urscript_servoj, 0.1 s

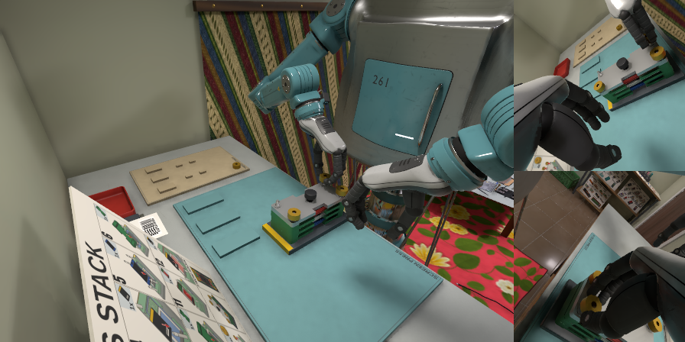R joints 40 30 -56 128 57 -79 -10, 315 -22 109, 0 0 -100, 9 100 0, 18, tips 16 30 124, 24 63 125, 7 63 125. L joints 35 43 -27 120 73 -83 -23, 414 171 152, 0 0 -100, -34 94 0, 33, tips 15 -23 125, 24 -71 126, 7 -71 125. Torso joints 321. Base. Camera 752 323 443, -49 -70 -52, -82 57 0
servoj([0.7068, 0.5262, -0.9706, 2.2398, 0.9886, -1.3708, -0.1738]) # right
rq_move(208) # right
set_thumb([0.016, 0.030, 0.124]) # right
set_index([0.024, 0.063, 0.125]) # right
set_middle([0.007, 0.063, 0.125]) # right
servoj([0.6183, 0.7477, -0.4645, 2.0918, 1.2675, -1.4556, -0.3974]) # left
rq_move(168) # left
set_thumb([0.015, -0.023, 0.125]) # left
set_index([0.024, -0.071, 0.126]) # left
set_middle([0.007, -0.071, 0.125]) # left
set_torso([0.321])
set_base([0.000, 0.000, 0.0000])

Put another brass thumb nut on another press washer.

servoj([0.7092, 0.5291, -0.9673, 2.2436, 0.9934, -1.3734, -0.1725]) # right
rq_move(247) # right
set_thumb([0.017, 0.044, 0.120]) # right
set_index([0.023, 0.056, 0.123]) # right
set_middle([0.006, 0.057, 0.123]) # right
set_index([0.024, -0.072, 0.126]) # left
